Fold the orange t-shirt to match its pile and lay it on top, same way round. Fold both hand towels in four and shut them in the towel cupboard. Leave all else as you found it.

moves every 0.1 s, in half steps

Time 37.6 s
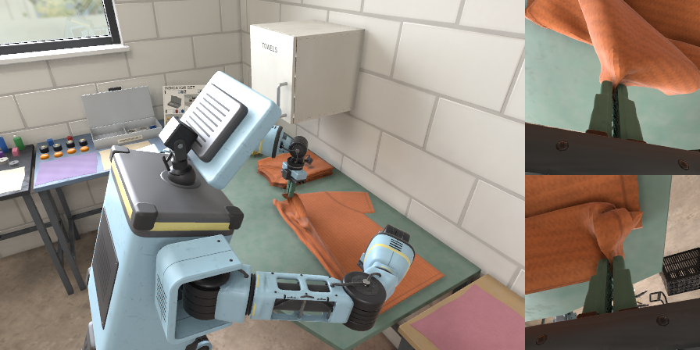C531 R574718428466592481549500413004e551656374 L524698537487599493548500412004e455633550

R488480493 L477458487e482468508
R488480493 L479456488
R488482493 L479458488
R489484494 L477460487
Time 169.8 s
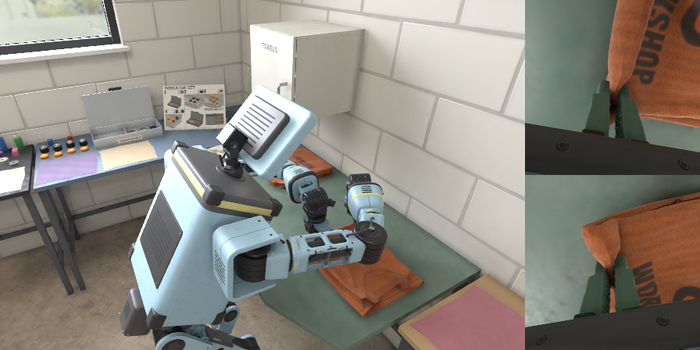C531 R590719514510599506550500414007e572667434 L549719490515599508550500414008e508670555

R483474523500496500500 L487472516499494502500
R483474523500496500500 L487472516499494502500
R482474524500494500500 L486474517499496502500
R482474524498494499500 L486474517499496502500
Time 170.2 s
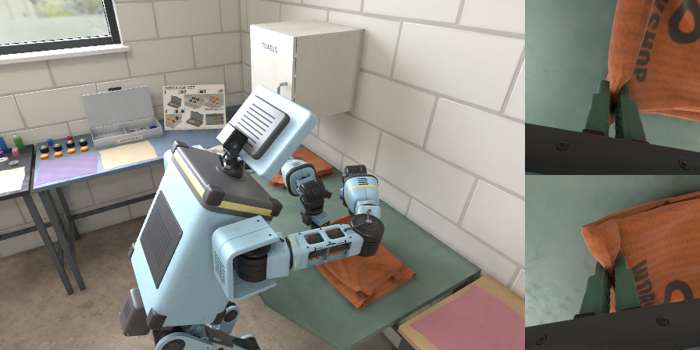C531 R587714518510599506553500415007e571664439 L547714493514599508553499415008e507667559

R483472523498496499500 L487474516497496501500
R484474521500496500500 L487474516497496501500
R491486513 L491486509
L498496504
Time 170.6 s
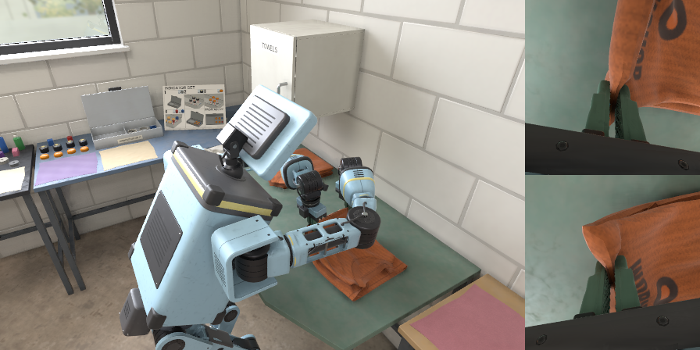C531 R583708523510599506556499417007e570662443 L544708497513599507556498417008e505665563

hold
hold
hold
hold
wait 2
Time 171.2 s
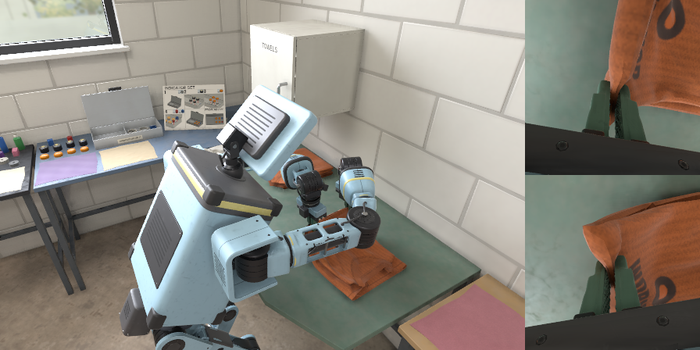C531 R583708523510599506556499417007e570662443 L544708497513599507556499417008e505666563

B496504500
B491510500
L496498500 B486515500
B482520500
